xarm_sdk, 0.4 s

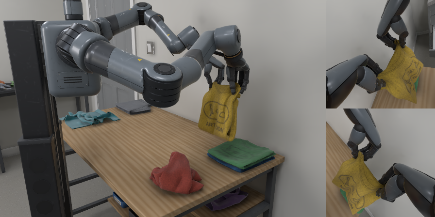R 616 -103 1101, 0 -2 -100, 75 66 -1, 1, tips 14 35 124, 24 51 125, 6 53 127, -13 48 121. L 580 18 1097, 0 0 -100, -97 23 0, 2, tips 16 -36 123, 24 -57 125, 6 -52 127, -13 -48 121. Base. Camera 187 -1064 1335, 15 95 -29, 99 -17 -2
right.set_servo_cartesian([615.7, -103.1, 1100.5, -179.2, 0.5, 131.4])
right.set_gripper_position(5)
right.move_thumb(13.8, 35.0, 123.5)
right.move_index(23.8, 51.0, 125.1)
right.move_middle(5.6, 53.3, 126.8)
right.move_ring(-12.6, 47.6, 120.9)
left.set_servo_cartesian([579.8, 18.2, 1097.2, 179.8, 0.1, -103.5])
left.set_gripper_position(20)
left.move_thumb(16.5, -35.9, 123.4)
left.move_index(24.4, -56.9, 125.0)
left.move_middle(5.6, -52.5, 126.7)
left.move_ring(-12.6, -47.8, 121.2)
base.move(0.0, 0.0, 0.0)

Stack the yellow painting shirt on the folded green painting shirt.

right.set_servo_cartesian([641.4, -116.0, 1106.2, -179.1, 0.1, 136.2])
right.set_gripper_position(0)
right.move_thumb(23.4, 78.0, 100.0)
right.move_index(21.8, 23.7, 111.0)
right.move_middle(5.6, 35.8, 116.9)
left.set_servo_cartesian([595.4, 4.1, 1102.0, 179.7, 0.0, -98.4])
left.set_gripper_position(0)
left.move_thumb(23.1, -76.1, 101.3)
left.move_index(22.3, -32.3, 112.6)
left.move_middle(5.6, -35.1, 116.8)
